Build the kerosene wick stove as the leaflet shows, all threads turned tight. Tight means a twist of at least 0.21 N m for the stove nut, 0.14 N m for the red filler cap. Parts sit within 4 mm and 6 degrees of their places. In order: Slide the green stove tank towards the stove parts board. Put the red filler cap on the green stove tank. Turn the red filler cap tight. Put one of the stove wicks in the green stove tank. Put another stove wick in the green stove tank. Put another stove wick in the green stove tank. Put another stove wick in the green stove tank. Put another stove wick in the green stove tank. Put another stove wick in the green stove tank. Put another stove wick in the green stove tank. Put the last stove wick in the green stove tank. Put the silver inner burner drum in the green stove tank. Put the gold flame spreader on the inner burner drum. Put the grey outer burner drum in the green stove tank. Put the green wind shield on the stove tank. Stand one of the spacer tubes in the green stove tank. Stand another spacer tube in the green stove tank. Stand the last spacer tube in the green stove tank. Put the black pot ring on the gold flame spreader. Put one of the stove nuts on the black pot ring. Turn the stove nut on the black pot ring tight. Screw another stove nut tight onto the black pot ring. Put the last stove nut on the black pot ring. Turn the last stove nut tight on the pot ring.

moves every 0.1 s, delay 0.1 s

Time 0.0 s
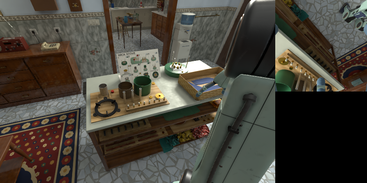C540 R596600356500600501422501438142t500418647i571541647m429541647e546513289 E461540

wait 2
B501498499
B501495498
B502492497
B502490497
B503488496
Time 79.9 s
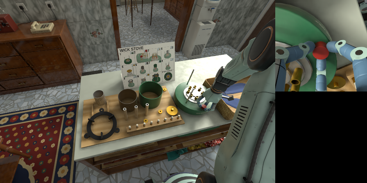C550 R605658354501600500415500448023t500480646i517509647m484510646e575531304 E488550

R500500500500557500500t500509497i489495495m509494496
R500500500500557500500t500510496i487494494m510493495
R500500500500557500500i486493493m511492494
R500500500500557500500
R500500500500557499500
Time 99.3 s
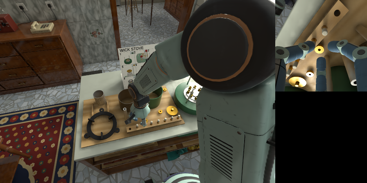C550 R503653327501600500463501593026t500479647i518511646m482511647e530520287 E488550

R495505497
hold
hold
R501508501
R501517501t500505500i496498501m504497500
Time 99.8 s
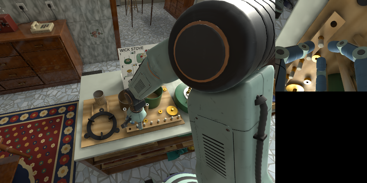C550 R501655326500600500463500593026t500479647i518511646m482511647e528521288 E488550

R501520501500500501500
R500517501t500502500i498499500m502499500
R500510500t500505498i495497497m506497497
Rt500500499i499499500m501500500
hold
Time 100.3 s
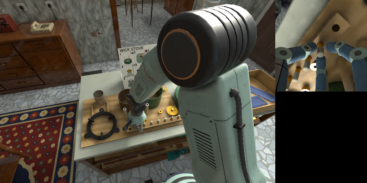C550 R501663326500600500463500593018t500483647i515509646m485509646e526525293 E488550

Rt500503501i498498501m502499501
Ri496497500m504498500
Ri495497500m504497500
Rt500505500i495497500m504497500
Rt500502499i498499499m502499499
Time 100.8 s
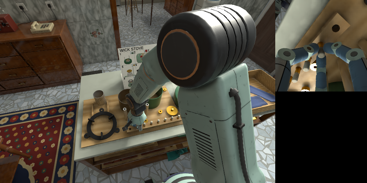C550 R501663326499600500463500593009t500487647i511506648m489506647e526525293 E488550

Rt500505497i494497496m506497496
Rt500508495i490495493m510494493
Rt500509495i489494493m511494493
R500498500
R500491500
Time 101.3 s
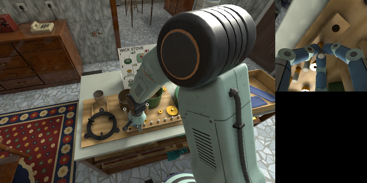C550 R501663326499600500463500593007t500489646i510506646m490506646e526525293 E488550

R501482501
R505469503
R509459507500501500500
R517456512500504500500
R524458517500508499500
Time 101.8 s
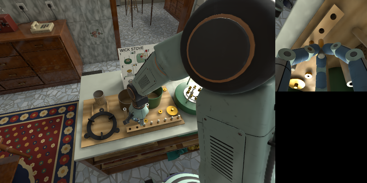C550 R504648328499600500464499593007t500489646i510506646m490506646e532518285 E488550

R531464522500511499500
R536471526500513500500
R539480528500514500500
R541486529500515499500
R543493530500515499500
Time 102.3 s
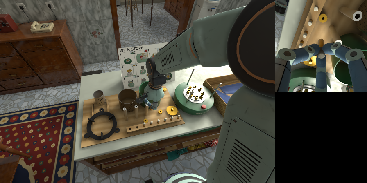C550 R523632341499600500486499599007t500489646i510506646m490506646e543513278 E488550

R544497532500515499500
R544498532500516499500
R544498531500516499500
R544498531500516499500
R544498531500516500500
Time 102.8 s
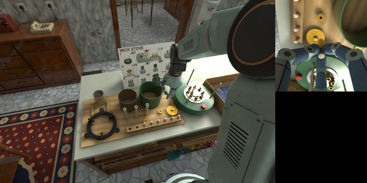C550 R550629360499600500519501598007t500489646i510506646m490506646e550518289 E488550

R544499531501515500500
R545499532501515499500
R544500531500516499500
R543502531500516499500
R544504531501516499500
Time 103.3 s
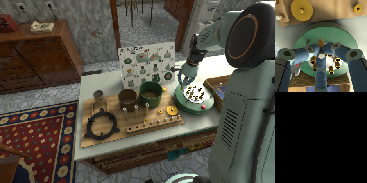C550 R571629375499600500545501589007t500489646i510506646m490506646e557524299 E488550

R543506530501515499500
R537514526501510500500
R529521521500506500500
R518521513500503499500
R509517506
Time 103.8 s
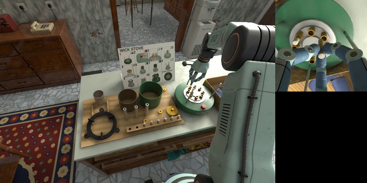C550 R591636389499600499562501579007t500489646i510506646m490506646e568538312 E488550

R503509502
hold
hold
hold
R499500500
R498501499
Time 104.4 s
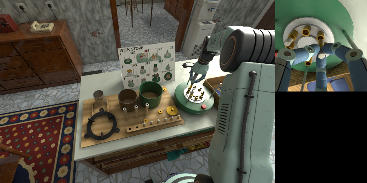C550 R593639390500600500562500579007t500489646i510506646m490506646e569541315 E488550

R498503499
R498505499
R499506500
R500506500
R500505501
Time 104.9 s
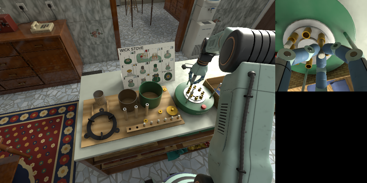C550 R592641390500600500562500579007t500489646i510506646m490506646e569541315 E488550

R500505500
R500506500
R500506500
R500506500
R500506500
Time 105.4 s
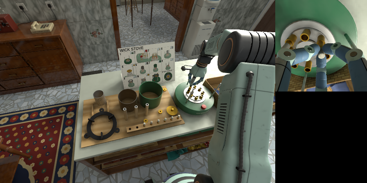C550 R592645390500600500562500579007t500489646i510506646m490506646e569543316 E488550

R500506500
R500506500
R500505500
R500503500
hold
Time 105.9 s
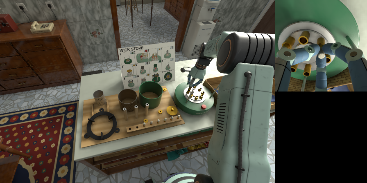C550 R592648390500600500562500579007t500489646i510506646m490506646e570544317 E488550

hold
Rt500504498i494496497m506497497
Rt500501500i499500500m501500500
Rt500498500i502501500m498501500
Rt500496500i503502500m497502500
Rt500493500i506503500m494503500
Rt500493500i506503500m494503500
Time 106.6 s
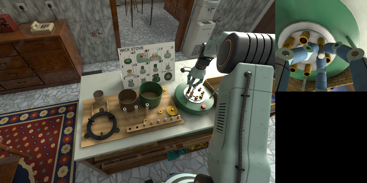C550 R592648390500600500562500579012t500486646i512507646m488507646e570544317 E488550

Rt500496500i504502500m496502500
hold
R500496500
R500488500
R497479498
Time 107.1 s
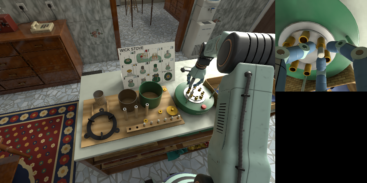C550 R592646390500600500562500579023t500481646i517509646m483510646e570544317 E488550

R491471493
R482467486500501500500t500498500i501501500m499501500
R473467479500502500500
R468469475500502500500
R465472473500502500500
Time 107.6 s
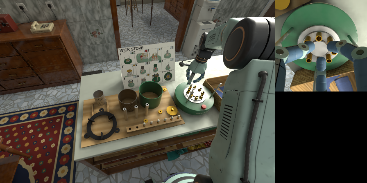C550 R583630383500600501563500577025t500479646i518510646m482510646e565533308 E488550

R465477473499503500500
R465483474
R466492474499502501500
R465504473500502501500
R463512471500503500500
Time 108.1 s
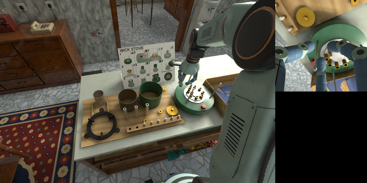C550 R562623367500600501567500575026t500479646i518510646m482511646e554518291 E488550

R462515470499503500500
R461516470499503500500
R460516470
R460515470500502501500
R462515470500503501500
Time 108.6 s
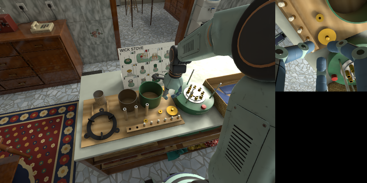C550 R542630352501600500570499572026t500479646i518510646m482511646e548515284 E488550

R461516470500503501500
R461516469500503500500
R462518471500502500500
R467523474500502501500
R473529479
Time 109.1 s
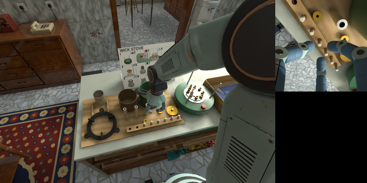C550 R520641335501600501574499567026t500479646i518510646m482511646e541514280 E488550

R478533483
R483530488
R489522492
R495513495
hold
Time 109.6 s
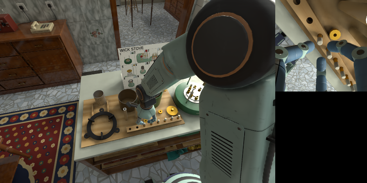C550 R512655328500600500574500567026t500479646i518510646m482511646e534519288 E488550

R500501500500501500500
hold
hold
R500504500
R500510500
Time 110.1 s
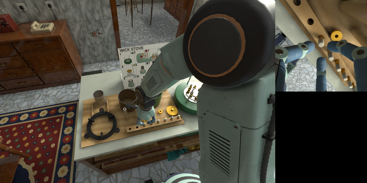C550 R512655328500600501575500566026t500479646i518510646m482511646e534519288 E488550

R500515500
R500517500t500505500i496498500m503498500
R500515500
R500510500i497498500
R500505500t500502499i496498498m503498499
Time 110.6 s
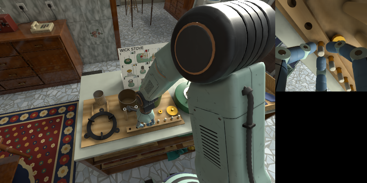C550 R512663328500600500575500566019t500483646i515509647m484509646e531523293 E488550

Rt500501500i499500500m501499500
Rt500503499i496498499m503498499
Rt500503501i498499501m502499501
Rt500504501i497498501m503498501
Rt500503501i497498501
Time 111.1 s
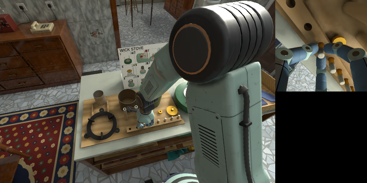C550 R512664328500600500575500566011t500487647i511507646m487507646e531524294 E488550

Rt500505500i496498500m504498500
Rt500502499i499499499m501499499
Rt500504498i495497497m506497497
Rt500507496i491494494m510494494
Rt500509495i489493493m512493493
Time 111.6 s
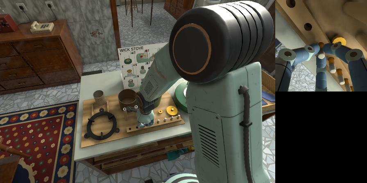C550 R512664328500600500575500566008t500489647i510506647m489507646e531524294 E488550

R500498500m511494494
R500491500
R501482501
R504470502499499500500
R507460505
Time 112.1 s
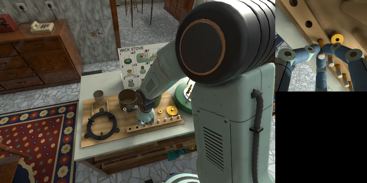C550 R513656329500600500574500567007t500489646i510506646m489506646e534520289 E488550

R513454510500500500500
R519455514
R524462518
R529471522
R535478525
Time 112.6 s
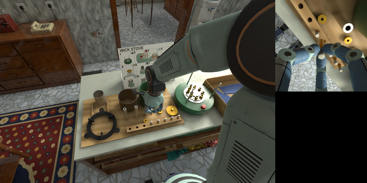C550 R523634337500600500574500567007t500489646i509506646m489506646e543512277 E488550

R540482529
R541484530
R541485530
R541484530
R541485529
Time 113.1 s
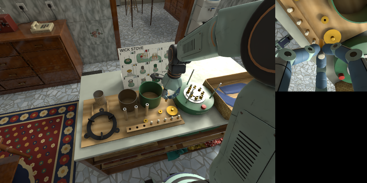C550 R544626351499600500574500567007t500489646i509506646m489506646e548513280 E488550

R541484529
R541484530
R540486530
R539489528
R535500525
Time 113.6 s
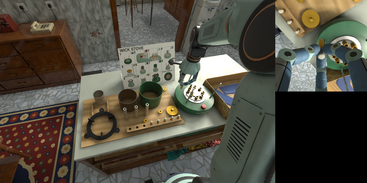C550 R566617367500600500574500567007t500489646i509506646m489506646e554517289 E488550

R531513522
R529526521
R527534520
R524538518
R520536514
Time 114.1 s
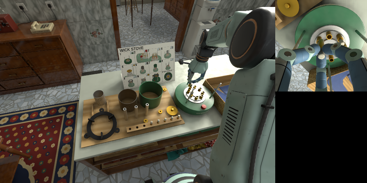C550 R583628379500600500574500567007t500489646i509506646m489506646e562527302 E488550

R512528508
R505518504i489495494m510493494
R502508501
hold
hold
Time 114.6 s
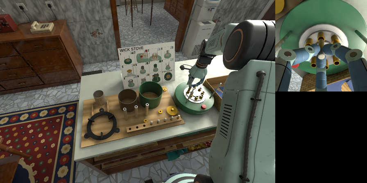C550 R587639382500600500574500567007t500489646i509506646m489506646e566534310 E488550

Rt500505498i493496497m508495496
hold
R499501500
R499502500i493496496
R500504500
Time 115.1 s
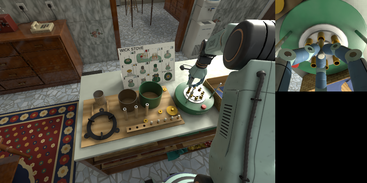C550 R587640382500600500574499567007t500489647i509506647m489506646e566534310 E488550

R500505500
R500506500
R500506500
R500505500
R500505500
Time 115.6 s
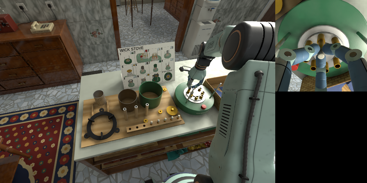C550 R587642382500600500574500567007t500489647i509506646m489506646e566535311 E488550

R500506500
R500506500
R500506499
R500506499
R500505500
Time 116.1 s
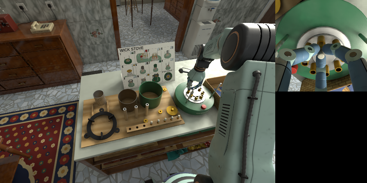C550 R587646382500600500574500567007t500489647i509506646m489506646e567537312 E488550

R500505501
R500505500
R500504500
Rt500506497m508496496
R500500500t500507497i492495496m510496495
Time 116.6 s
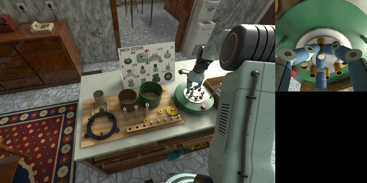C550 R587648383500600500574499567007t500489647i509506646m489506646e567538313 E488550

Rt500507496
hold
Ri492495495m510495494
hold
hold
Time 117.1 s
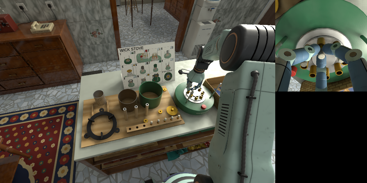C550 R587648382500600500574499567007t500489646i510506646m490506646e567538313 E488550

Rt500504498i494497497m506497497
Rt500501500i499499500m501499500
Rt500499500i501501500m499501500
Rt500497500i503502500m497502500
Rt500494500i506504500m495503500
Rt500493500i506504500m494503500
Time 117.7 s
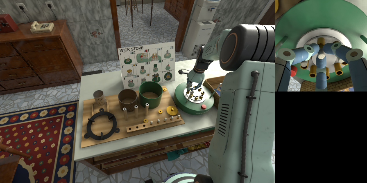C550 R587648382500600500574499567010t500487647i511507647m488507646e567538313 E488550

Rt500495500i504502500m497502500
hold
R500497500
R500490500
R498481499
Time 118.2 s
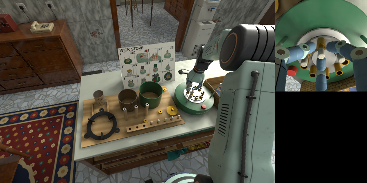C550 R587647382500600500574500567022t500481646i516510646m483510646e567537312 E488550

R491473498
R482469495500501500500t500498500i502501500m498501500
R470469491500502500500
R461474488500503500500
R458480485499503500500
